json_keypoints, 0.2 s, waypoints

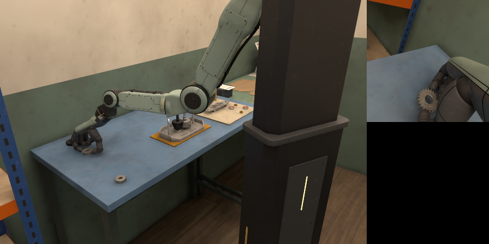R 496 473 -8, -11 9 -99, 66 75 0, 27, tips 22 24 131, 22 88 133, 8 52 89, -13 48 79. Base. Camera -642 552 593, 83 -37 -40, -42 -91 -2
{"arm": {"points": [509.2, 462.2, 111.2, 481.1, 455.4, -7.6, 511.7, 490.6, -7.7], "thumb": [21.6, 24.3, 131.0], "index": [21.7, 88.2, 132.6], "middle": [7.9, 51.9, 88.6], "ring": [-13.3, 48.5, 79.0]}, "base": [0.0, 0.0, 0.000]}

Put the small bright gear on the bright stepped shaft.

{"arm": {"points": [508.2, 461.6, 108.4, 482.1, 456.9, -10.4, 508.8, 487.7, -10.5], "thumb": [22.2, 28.2, 130.2], "index": [22.6, 84.0, 130.9], "middle": [7.8, 52.3, 84.0], "ring": [-13.3, 48.5, 75.4]}, "base": [0.1, 0.0, -0.001]}
